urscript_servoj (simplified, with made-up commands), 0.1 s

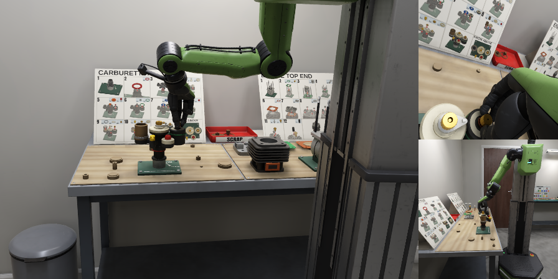R joints -14 32 111 -110 115, 289 -406 145, 1 4 -100, -35 -94 -4, 12, tips 10 32 124, 23 60 125, 6 57 123, -10 41 59. Torso joints 858. Base. Camera 221 719 414, -2 -96 -27, -100 1 4
servoj([-0.2519, 0.5614, 1.9409, -1.9274, 2.0021])
rq_move(224)
set_thumb([0.010, 0.032, 0.124])
set_index([0.023, 0.060, 0.125])
set_middle([0.006, 0.057, 0.123])
set_ring([-0.010, 0.041, 0.059])
set_torso([0.858])
set_base([0.000, 0.000, 0.0000])

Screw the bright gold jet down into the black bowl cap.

servoj([-0.3451, 0.6127, 2.0039, -1.7694, 1.8345])
rq_move(217)
set_thumb([0.011, 0.032, 0.124])
set_index([0.023, 0.062, 0.125])
set_middle([0.006, 0.058, 0.123])
set_base([0.000, 0.000, -0.0002])
